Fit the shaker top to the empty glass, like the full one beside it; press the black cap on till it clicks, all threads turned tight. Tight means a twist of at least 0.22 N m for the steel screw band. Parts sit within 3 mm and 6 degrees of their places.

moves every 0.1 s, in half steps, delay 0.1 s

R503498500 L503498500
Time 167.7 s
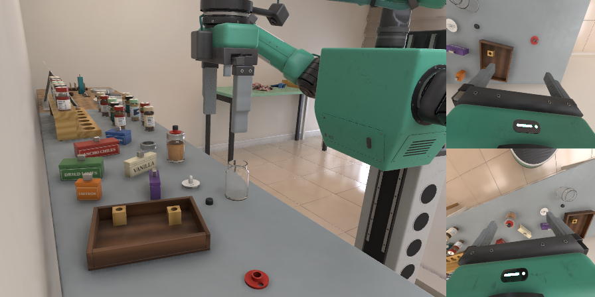C518 R499513475501600500536500407110e511471566 L502519359500600500536500407110e585480317

B501501506
B504503521
B508506538
B512509551
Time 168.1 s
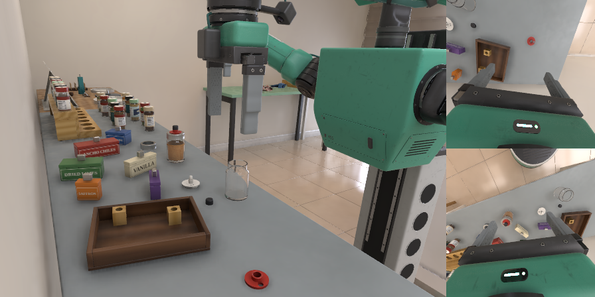C518 R498513470501600500540500408110e508471563 L506519354500600499540500408110e588480316

B513510557
B512509554
B509507542
B505504524
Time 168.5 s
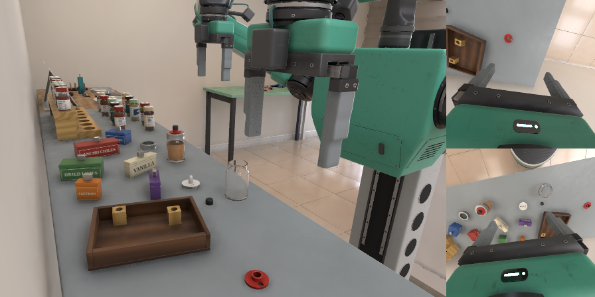C518 R495513442501600501554500416110e490471537 L522520328500600500554500416110e609480306

hold
hold
hold
hold
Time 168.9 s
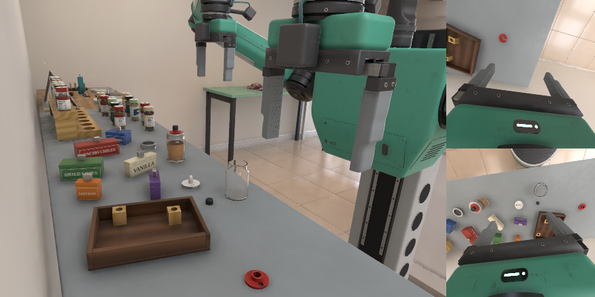C518 R496513439500600500557500418110e486471530 L525519326500600500556500417110e615480304

hold
hold
hold
hold
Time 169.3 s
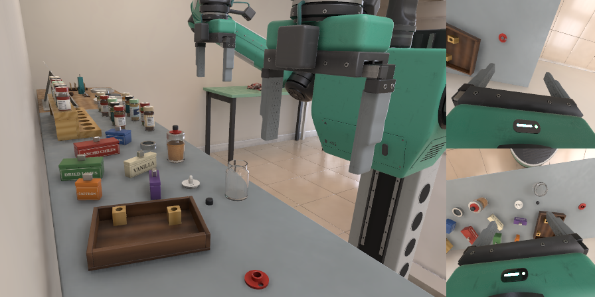C518 R495513439501600501557500418110e486471530 L525519326500600500556500417110e615480304

hold
hold
R493534498500506500500 L501508524510490503500
R482570497498514501460 L499516550522478505500
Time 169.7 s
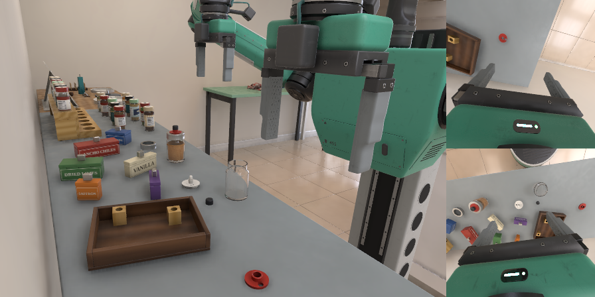C518 R495513439500600500556500417110e486471530 L525519327499600501557501418110e615480304

R475592497498518501460e484534502 L496524569529468508500
R472600497500520500460e484534500 L495526581535464508474
R473604496500522500460e482538494 L496526585539464507500
R475606494498522501460e481540492 L495526583539464504500
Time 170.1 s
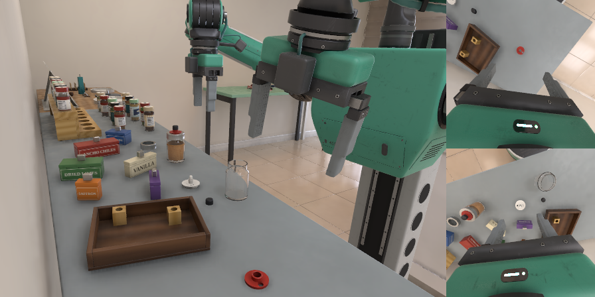C518 R489534438501600500544500410066e483478530 L524525342491597522574521436095e616485302

R473604496498520501500e481538489 L495526583541464503500
R475602497500518500500e482538487 L496524585543464499500
R482590497500514500500e484534487 L498524584543466496500
R490576497498508501500e487530487 L496524582545468495500
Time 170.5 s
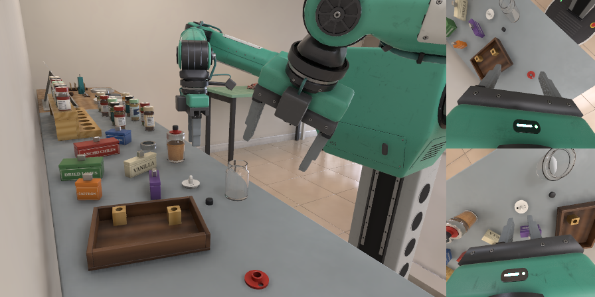C518 R484557437501600500530500405030e479486529 L522531360481586547587537467084e618492299

R497564500e490524490 L496524582545470495500
R501552502 L496522582545470492500
R503530500 L496522582545472490500
L498522581547476488500e486548498
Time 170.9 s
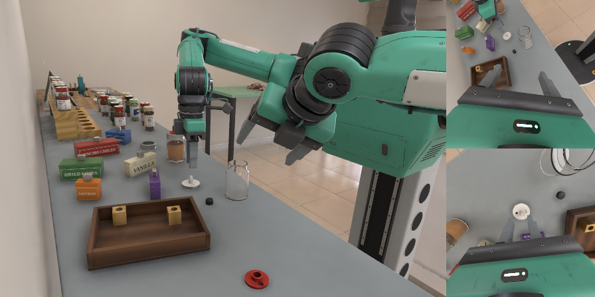C518 R483570437500600500528500404030e477492527 L521536378472569567593537500084e619501298

L498522581548478487500e486552498
L498522581547480485500
L497522579548482483500
L497522577548484483500
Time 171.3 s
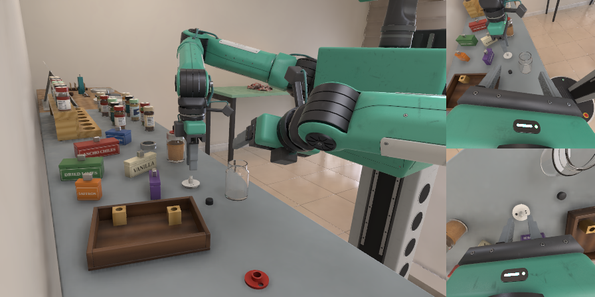C518 R483571436500600500528500404030e477492527 L520541393467548581594525523084e616511297

L498522571546486484500
L496524562540490486500
L496528549524496491500
L496530537
